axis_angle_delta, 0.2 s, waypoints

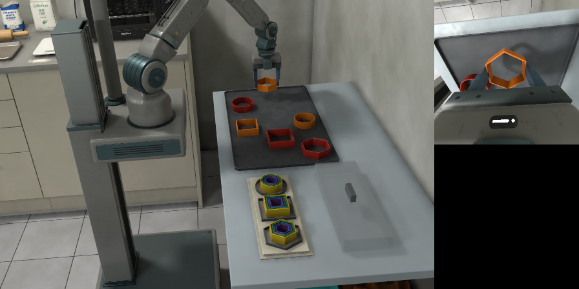R 497 353 68, 0 -1 -100, 100 0 0, 75. Base. Camera 254 -1524 949, 1 85 -52, 100 -5 -6

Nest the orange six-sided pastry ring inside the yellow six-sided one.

position: -0.3 -3.2 2.4; rotation: -0.49 0.83 -0.28 0.1; gripper: 7.3
base: 0.0 0.0 0.0
